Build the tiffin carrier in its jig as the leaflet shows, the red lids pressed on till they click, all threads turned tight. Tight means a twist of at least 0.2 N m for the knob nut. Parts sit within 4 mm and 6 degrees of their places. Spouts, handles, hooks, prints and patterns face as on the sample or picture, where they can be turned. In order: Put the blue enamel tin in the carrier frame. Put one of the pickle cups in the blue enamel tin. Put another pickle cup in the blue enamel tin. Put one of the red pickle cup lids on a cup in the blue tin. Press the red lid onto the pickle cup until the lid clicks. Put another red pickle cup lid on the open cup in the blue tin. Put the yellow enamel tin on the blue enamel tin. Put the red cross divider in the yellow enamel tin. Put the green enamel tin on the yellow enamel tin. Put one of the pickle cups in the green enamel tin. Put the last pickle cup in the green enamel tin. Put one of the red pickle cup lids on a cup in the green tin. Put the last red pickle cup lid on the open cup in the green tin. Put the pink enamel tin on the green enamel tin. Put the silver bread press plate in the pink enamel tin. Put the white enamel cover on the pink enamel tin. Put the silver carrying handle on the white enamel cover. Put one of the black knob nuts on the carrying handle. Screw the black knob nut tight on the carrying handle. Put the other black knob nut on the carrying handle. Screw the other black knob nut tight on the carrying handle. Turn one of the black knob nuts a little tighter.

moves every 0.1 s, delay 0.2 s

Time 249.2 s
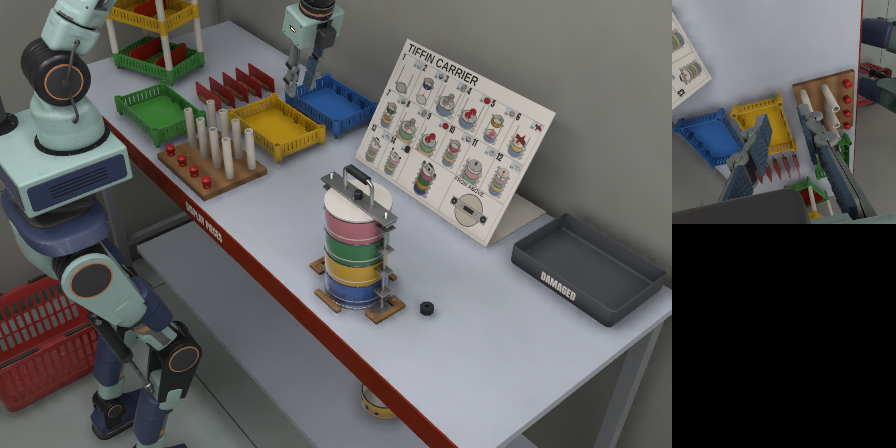C539 R481682589480595525422500437034e414597602

R482509549505500504500
R482508548505500504500
R482509548505500504500
R482508549505500504500
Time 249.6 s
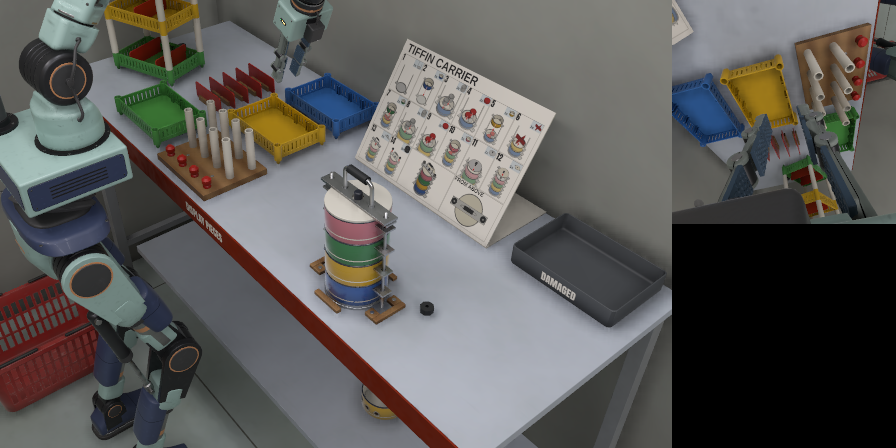C539 R473686611474591531423499437034e409596608

R482508549505500504500
R482508549505500504500
R482509549506500504500e496505514
R482509548506499504500e496507515
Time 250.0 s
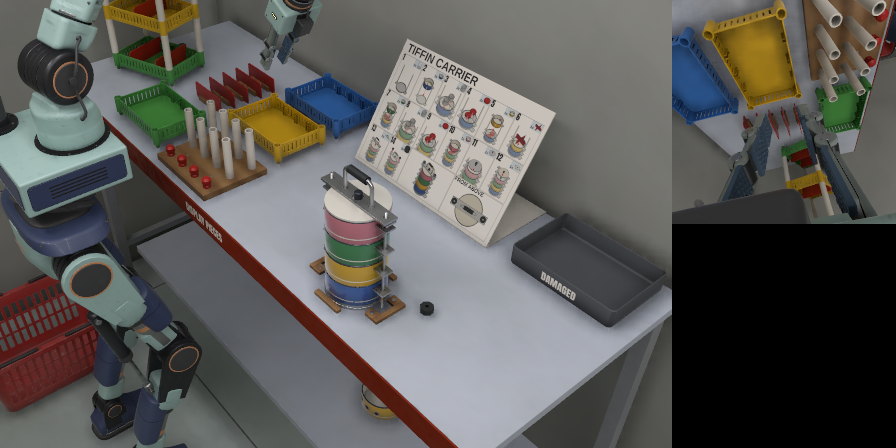C539 R466690632468587537423499436034e406596612

R482509549505500504500
R482508549505500504500
R482508547505500504500
R483509547505500504500
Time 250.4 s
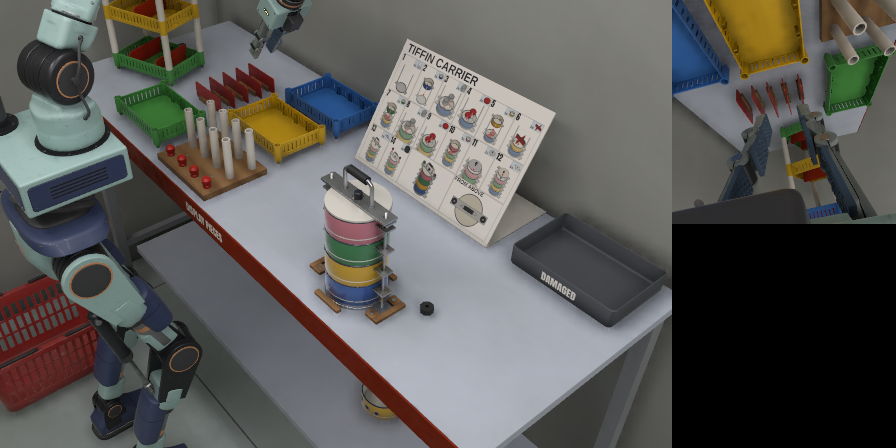C539 R458694654463582544423499436034e404599618

R483509549505500504500
R482508549505500504500e499511517
R481509549505500504500e498512518
R482509548505500503500e499512517
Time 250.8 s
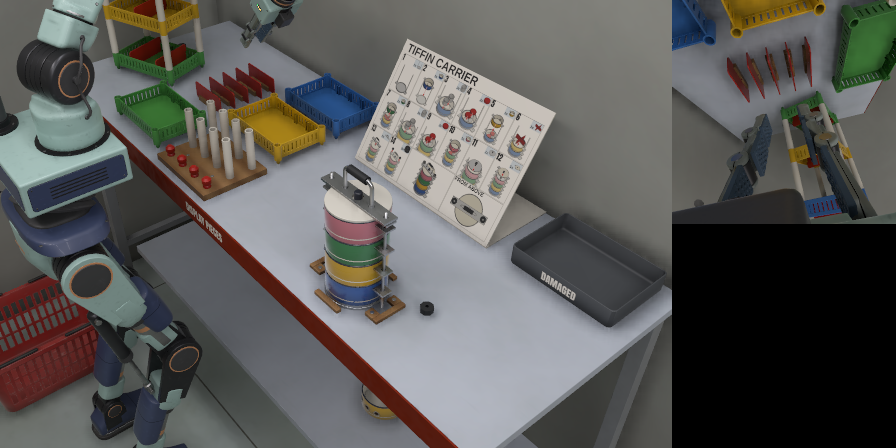C539 R450698675458576549424499436034e404602624

R483509548506500503500e500513516
R482508548506500504500
R482509549505500504500
R482509549505501504500
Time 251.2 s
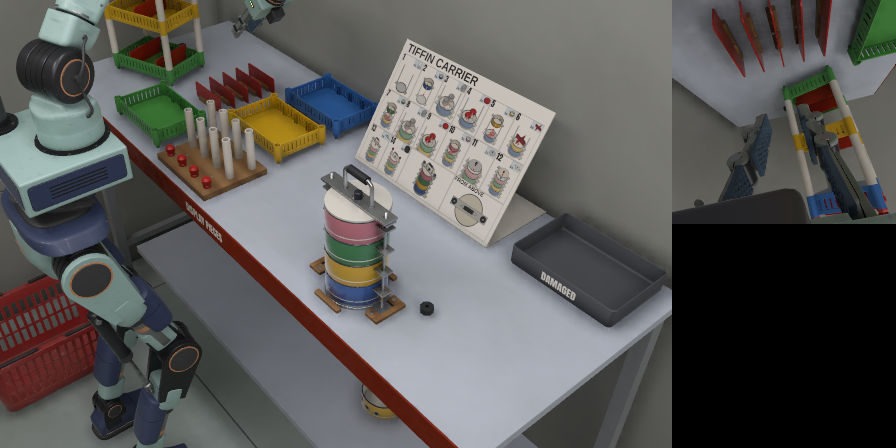C539 R443702696453570554424499435034e404608632

R481509549505501504500
R481510547505500504500
R481511545505500503500e499522518
R481511543505500503500e497523518
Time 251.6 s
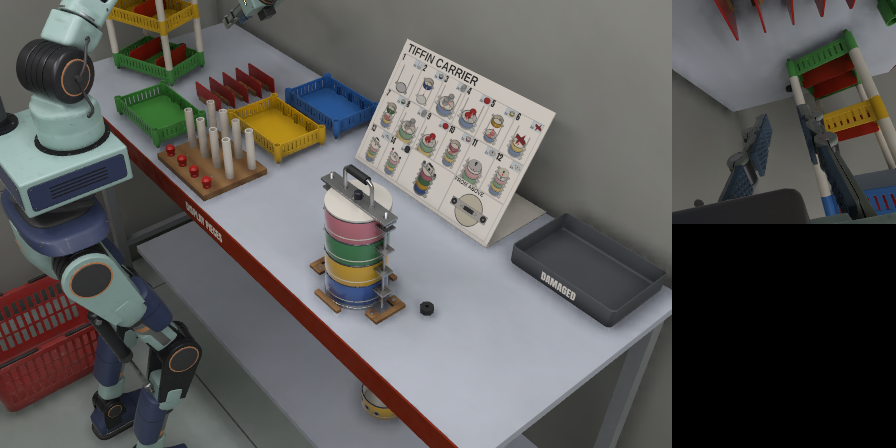C539 R435706718449563558424499435034e405616639

R481511541504500502500
R482511539503499502500
R480511538
R481512536502499501500
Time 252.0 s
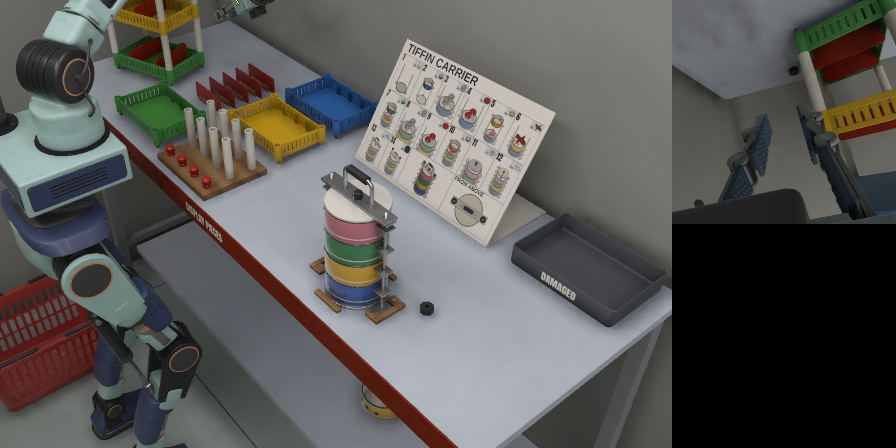C539 R426711737446557561425499434034e404626646

R482510531
R489508522502500501500
R493504513
R498502504
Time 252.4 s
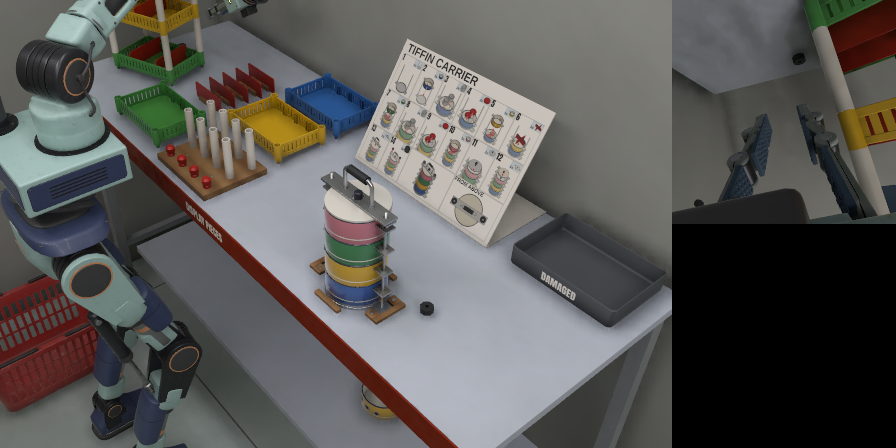C539 R418716752443554561426499432034e404637652

hold
hold
hold
R501502500
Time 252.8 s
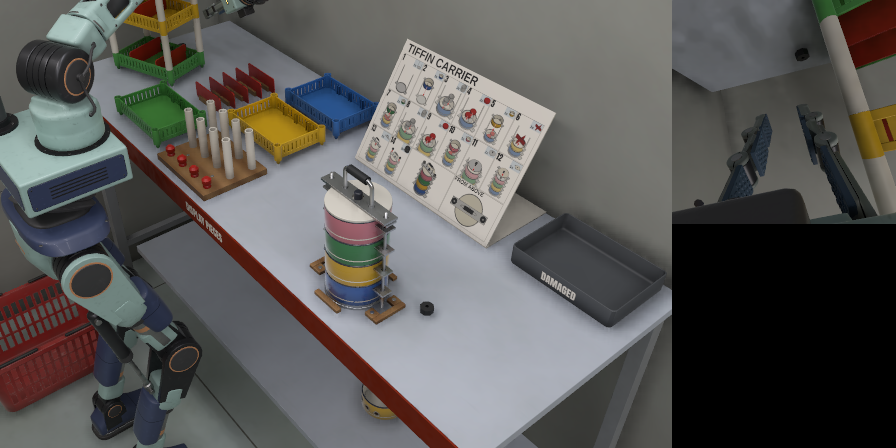C539 R416717755443553562426500432034e404639653

R500507500e498508502
R500515500e497516501
R500522500e499522501
R501526500e501524501
